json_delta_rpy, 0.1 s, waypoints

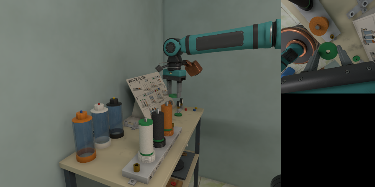R 558 68 211, 0 -1 -100, 98 -21 0, 49. Camera 119 827 421, 64 -74 -23, -76 -65 -3

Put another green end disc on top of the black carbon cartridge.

{"arm": {"position": {"x": -14.4, "y": 103.1, "z": 27.5}, "rotation": {"roll": 0.7, "pitch": 0.2, "yaw": 0.1}, "grip": 0.36}}
